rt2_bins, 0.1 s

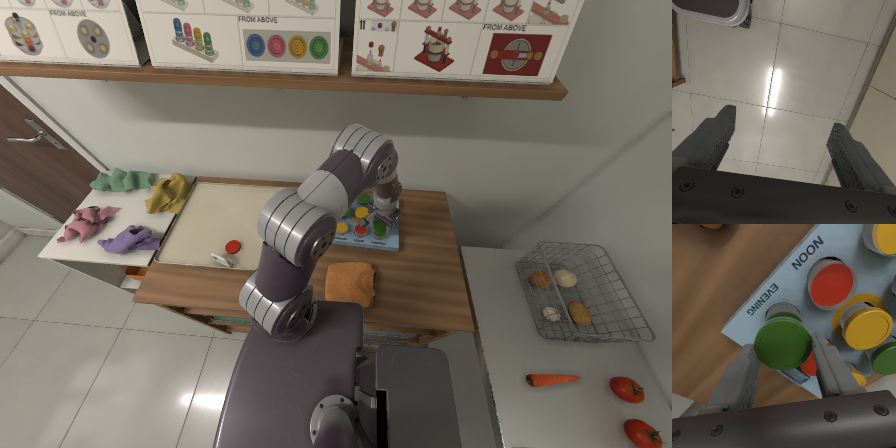R -187 -547 111, -10 -13 -99, 79 -61 0, 55. L 321 432 191, 0 0 -100, 0 100 0, 94. Base. Head -86 57. Camera -56 -70 839, 4 -54 -84, -100 -7 0

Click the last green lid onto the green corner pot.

0 128 128 122 127 128 128 135 128 128 128 128 128 128 0 128 128 128 128 128
